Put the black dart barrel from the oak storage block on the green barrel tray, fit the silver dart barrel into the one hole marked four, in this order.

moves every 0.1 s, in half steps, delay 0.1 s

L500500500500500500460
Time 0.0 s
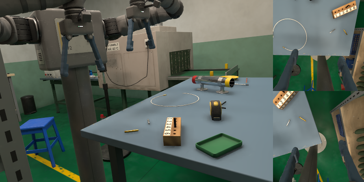C512 R455510415500600500429500429124e384462374 L507496463500600500429500429124e558446527

L504508490497504501460
L508518477494508498460
L516538453485516498460
L522556429479524496460
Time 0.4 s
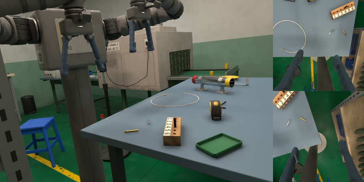C512 R455510415500600500429500429124e384462374 L508498460500600498427499431086e558447527

L528572411473528494460
L530576401470530491460
L531578399469532490460
L531576399470532488480
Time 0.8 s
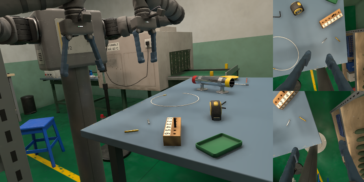C512 R455510415500600500429500429124e384462374 L512510445502599483417492445037e558454525

L533578400470532488500
L531578399469532485500
L531578399467532484500
L533576400469530482500
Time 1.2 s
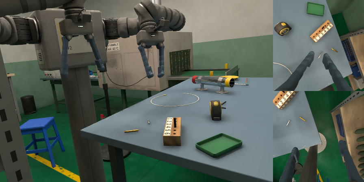C512 R455510415500600500429500429124e384462374 L518523428504594466407491464028e558463522

L533576400469530482500e490570486
L532574402470528481500e490556482
L528564416473524483500e490540482
L520548435478518486500
